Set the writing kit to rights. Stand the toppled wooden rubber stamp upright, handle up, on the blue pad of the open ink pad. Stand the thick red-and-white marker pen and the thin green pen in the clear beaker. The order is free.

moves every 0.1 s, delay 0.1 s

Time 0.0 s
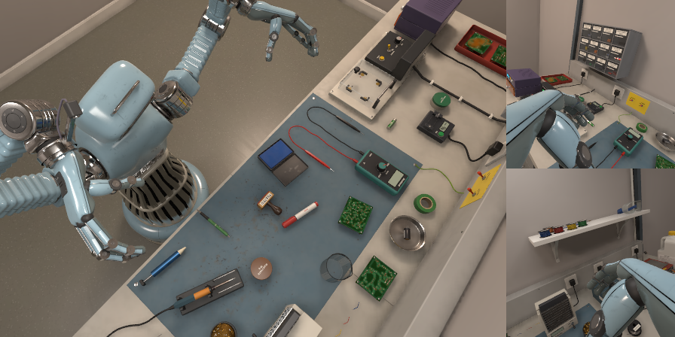C565 R446642292574566512511505401108t516523626i525655627m507655627r489656622l472656603e350649297 L528662413512566426404490475108t516477626i525345627m506345627r489344622l472344603e468691477

hold
R499497501e497497503 L499497501e495496502
R498491502e492490509 L498491501e485486506
R497483502e489481514 L497484502e478476508
R497478502499500499500e488476517 L497478502499500499500e479470508
R498474501e490473518 L499474501e483467506
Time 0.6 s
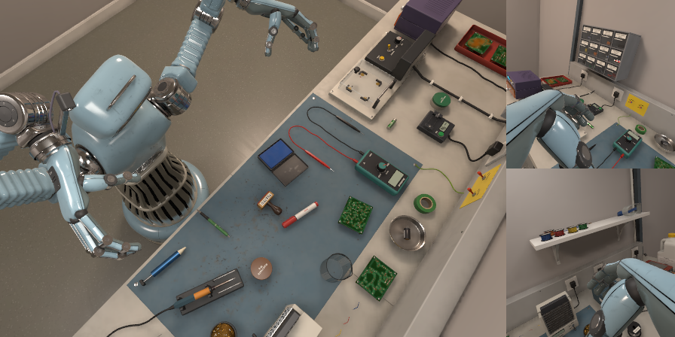C565 R446636293574566512511504401108t516523626i525655627m507655627r489656622l472656603e347644301 L528656414512566426404490476108t516477626i525345627m506345627r489344622l472344603e463685479

R499475500e492474516 L500475500e487468505
R500479500e493475513 L500479500e489471504
R500481500e494476511 L500481500e490473505
R500480500e494476511 L499480500e490472504
R500480500e495476511 L499480500e491473504
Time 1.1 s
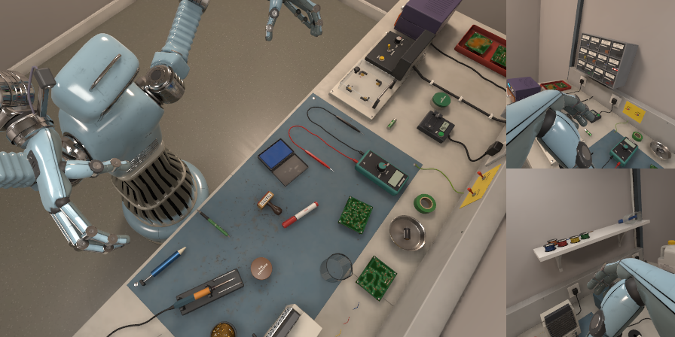C565 R445623293575566511512504401108t516523626i525655627m507655627r489656622l472656603e343630309 L527644414512565425403490476108t516477626i525345627m506345627r489344622l472344603e456668482

R500480499e495476511 L500480500e493473503
R500481499e496476511 L501480499e493473503
R500481499e497476510 L501481499500500500500e493472502
R501482499e498477508 L501482499e492472502
R501485499501500500500e498478505 L501485499e490473503
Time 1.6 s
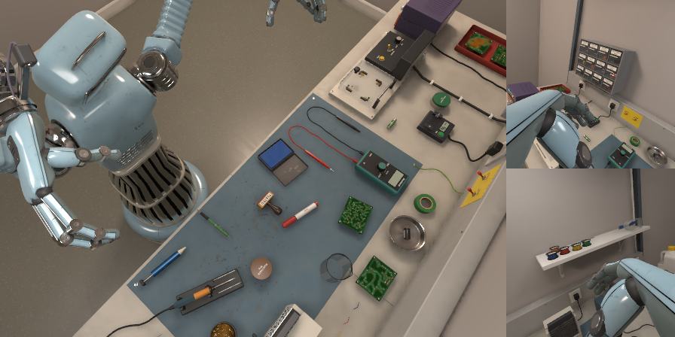C565 R446612293575566511511504401108t516523626i525655627m507655627r489656622l472656603e340616315 L528633414512565425403490476108t516477626i525345627m506345627r489344622l472344603e451652484

R501491498e499483501 L501490499500500500500e489477503
R501498498 L501497499e492487501
hold
hold
hold
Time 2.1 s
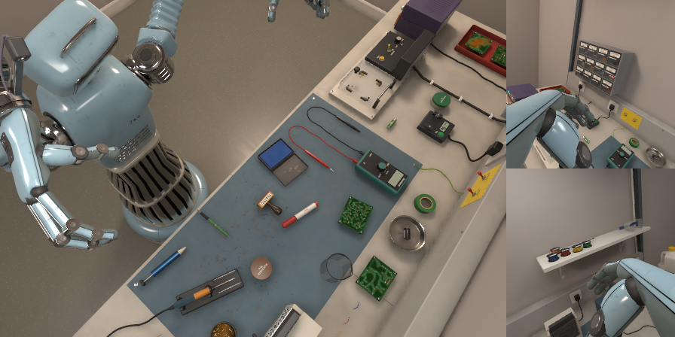C565 R447610292574566512511505401108t516523626i525655627m507655627r489656622l472656603e339609316 L529630413512566426404490476108t516477626i525345627m506345627r489344622l472344603e447643485

hold
hold
Lr500504501
Lr499534504l501515510
Li501500500r500574486l505556515
Lr501580459l508586489
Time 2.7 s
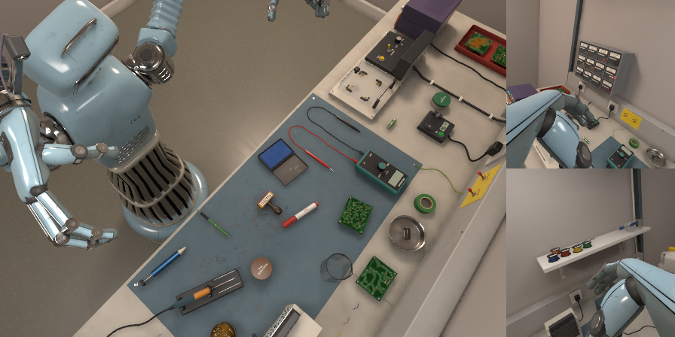C565 R446609292575566512511505401108t516523626i525655627m507655627r489656622l472656603e339609316 L528629414512566425404490476108t516477626i525345627m506345627r488355625l472348606e447643485

Lr501552453l506572455
Lr501518469l502536450
Lr501504486l500506471
Lt500501499l501501489
Lt500499500i500501500m500501500r501501495l502500495
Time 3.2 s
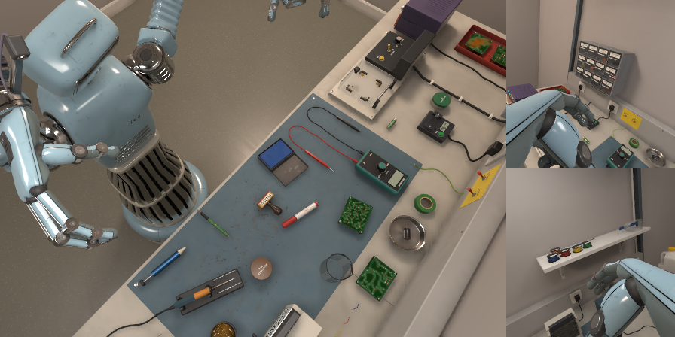C565 R446609292575566512512505401108t516523626i525655627m507655627r489656622l472656603e339609316 L528629414512566425404490476108t516477627i526345627m506345627r490436576l478439568e447643485

L501506494501502499500t500492501i500512500m500512500e505504500
L503515485503506498500t500488500l501500498e510510501
R500499500500500501500 L506524476504509497500t500489500i500512500m500512500e509509501
L507531470504512495500t500488500i500512500m500512500e506506501
R500500500 L507535467504513495500t500491501i500512500m500512500
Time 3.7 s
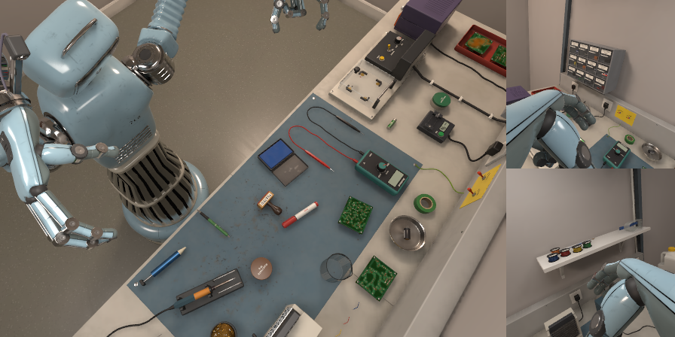C565 R446609292574566512512505401108t516523626i525655627m507655627r489656622l472656603e340609316 L530636407508568427402494483092t516466627i526357627m506357627r491437572l479439563e450646485

L507535467505513495500i500512500m500512500
L508536466505514495500i500512500m500512500
L508536466505514495500t500496498i500512500m500512500
L507536466505513494500t500494500i500512500m500512500
L507536466505513494500t500489500i500505500m500505500
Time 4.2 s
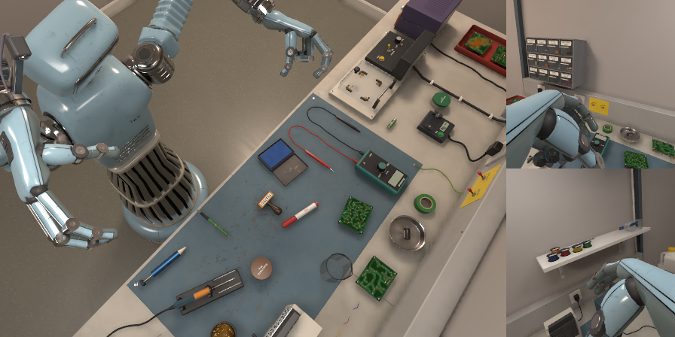C565 R446609292574566512511505401108t516523626i525655627m507655627r489656622l472656603e340609316 L533654391497574433400503507066t516458628i526376627m506375627r491437572l479439563e456646483

L508536466505513495500t500488500i500504500m500504500
L508536465505513495500t500488499
L508536465505514495500i500501500m501500500
L508536466505514495500t500495500i499505499m500505499r500500498l501500498
L508536466504513494500t500496500i500501500m500501500r499500500l501500500
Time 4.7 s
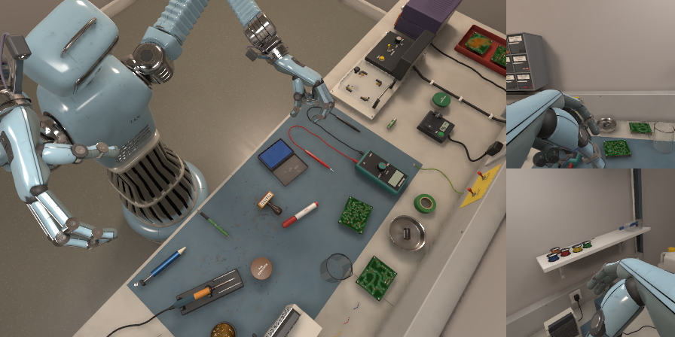C565 R446609292574566512511505401108t516523626i525655627m507655627r489656622l472656603e340609316 L537676370488582443407511536040t516441627i526385627m507384627r491437572l479439563e471646476

L508535466504513494500t500493500i500504500m500505500r500500499l501500499
L508535466505513495500t500486498i499507499m500507498r500500496l501500497
L508536466505513495500t500500499i500498500m500498500r500500501l501500500
L508536465505513494500t500504500
L508536465505513494500
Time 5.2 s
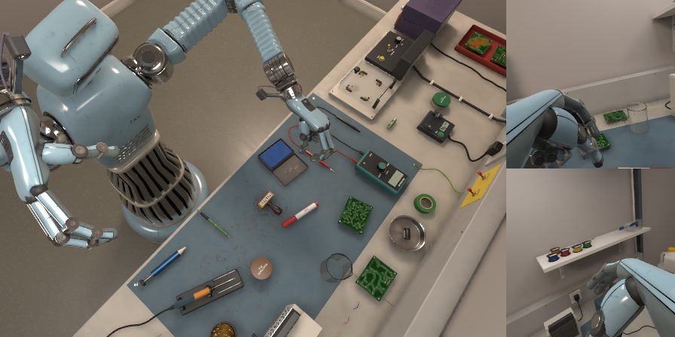C565 R446609292574566512511505401108t516523626i525655627m507655627r489656622l472656603e340609316 L541697351482588455422515560023t516430626i525391627m507391626r491437569l480439560e488652462

L508535467505512495500
L508533469504512495500
L507529472504511495500
L506524476503509495500
L505516485502506497500
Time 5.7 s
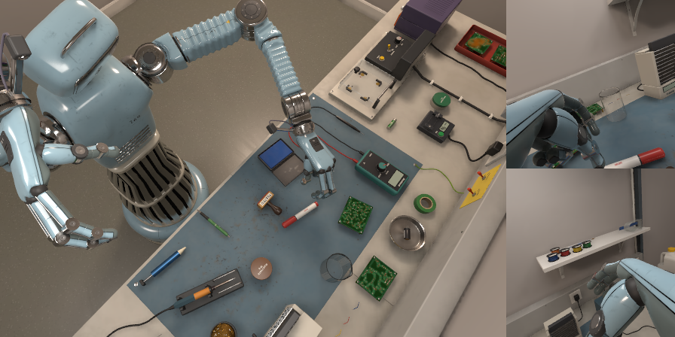C565 R447609292574566512511505401108t516523626i525655627m507655627r489656622l472656603e340609316 L545716333482593468440515579035t516436627i525385627m507385627r491437572l480439562e501663445

L503507495
hold
hold
L500500500
hold
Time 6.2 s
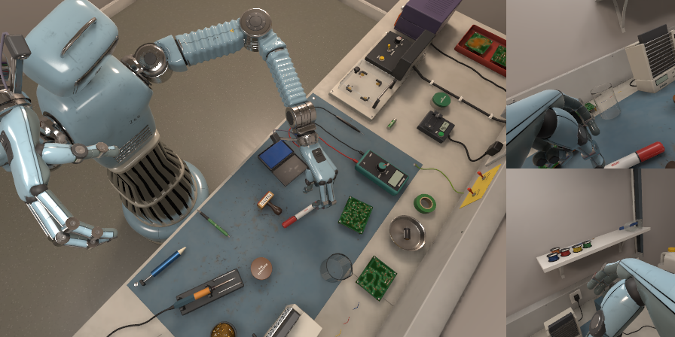C565 R446609292574566512511505401108t516523626i525655627m507655627r489656622l472656603e340609316 L546720330482594471445515582035t516436627i525385627m507385627r491437572l480439562e503666440

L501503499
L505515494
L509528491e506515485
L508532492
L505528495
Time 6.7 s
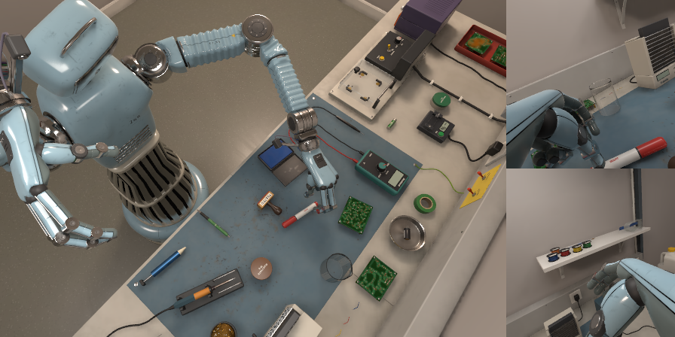C565 R446609292574566512511505401108t516523626i525655627m507655627r489656622l472656603e340609316 L548727327482594471445515582035t516436627i525385627m507385627r491437572l480439562e505670437

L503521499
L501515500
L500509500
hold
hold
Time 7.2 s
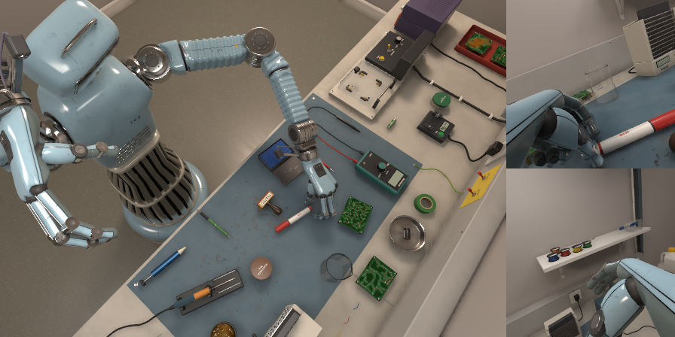C565 R446609293574566512512505401108t516523626i525655627m507655627r489656622l472656603e340609316 L550737326482594470445516582035t516437627i525385627m507385627r491437572l480439562e506677434

L499502501
L499489500
L496475499
L485468494
L473472488
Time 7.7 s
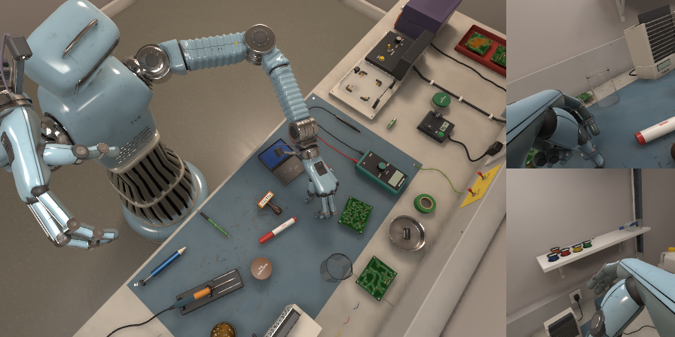C565 R447609292574566512511505401108t516523626i525655627m507655627r489656622l472656603e340609316 L549732326482594471445515582035t516436627i525385627m507385627r491437572l480439562e506673434

L469481486500501500500
L471489487
L483495492
hold
L499499500
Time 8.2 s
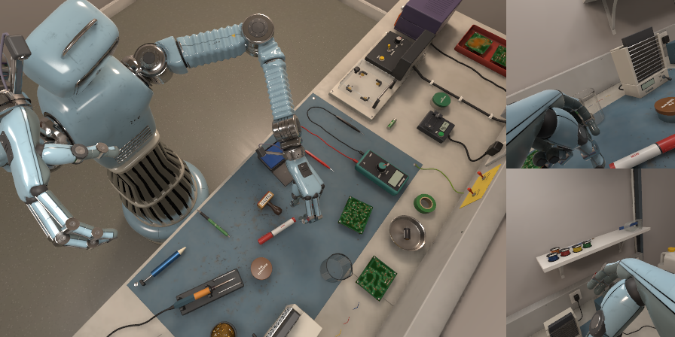C565 R446609292574566512511505401108t516523626i525655627m507655627r489656622l472656603e340609316 L536723320483594471446515582035t516437627i525385627m507385627r491437572l480439562e505666434

hold
L497500499501500499500
L488501493504499495500
L480500487507498490500
L477499484508498487500
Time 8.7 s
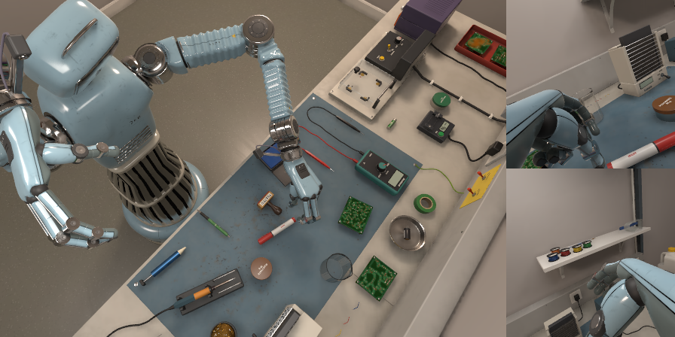C565 R447609292574566512512505401108t516523626i525655627m507655627r489656622l472656603e340609316 L533723318485595474446515583035t516437627i525385627m507385627r491437572l480439562e505668434

L475499483508498486500
L474499483509498486500e504502471
L474499483509498486500e504500468
L474500483509498486500e503502464
L475502484509497487500e501502461
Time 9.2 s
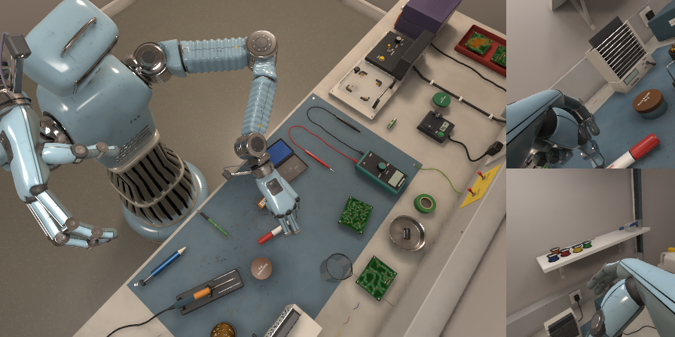C565 R446609292574566512511505401108t516523626i525655627m507655627r489656622l472656603e340609316 L521722310512599489446516583035t516437627i525385627m507385627r491437572l480439562e508671421

L475499484509497487500
L476500485509498487500
L486500491505499492500
L496500498
hold
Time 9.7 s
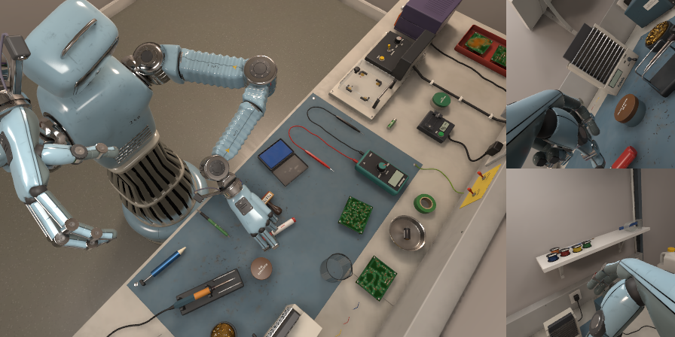C565 R446609292574566512511505401108t516523626i525655627m507655627r489656622l472656603e340609316 L510722302534594504446516583035t516437627i525385627m507385627r491437572l480439562e507672400

R500499501 L500500501
L500502499
L504513497501500500500
L508525495
L507528496
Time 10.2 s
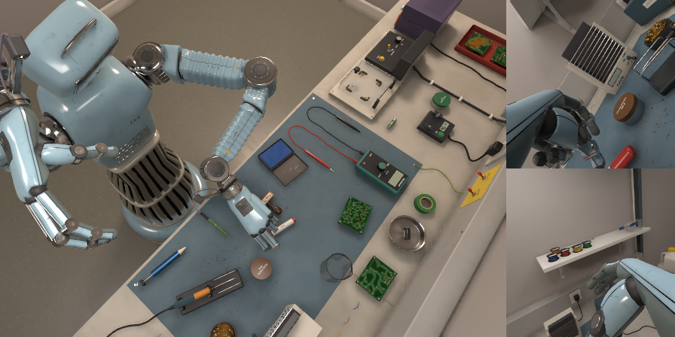C565 R446609292574566512512505401108t516523626i525655627m507655627r489656622l472656603e340609316 L511725302534594505446515583035t516437627i525385627m507385627r491437572l480439562e507673400

L503525498e499513498
L501519500
L500514500
L500508500
hold
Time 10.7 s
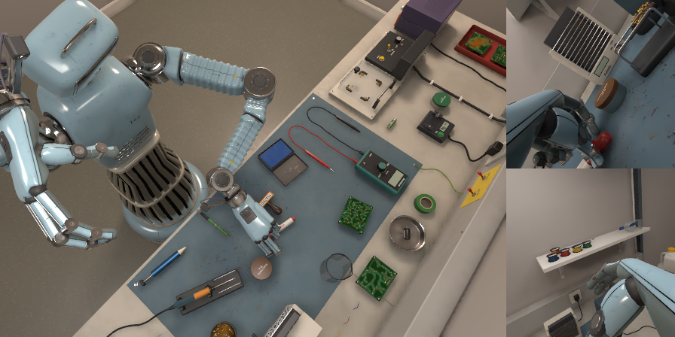C565 R446609292574566512511505401108t516523626i525655627m507655627r489656622l472656603e340609316 L513737301534594505446515583035t516437627i525385627m507385627r491437572l480439562e506680398

hold
L500502501
L500501501
hold
Lt501500500
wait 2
Lt501495499i500505500m500505500
hold
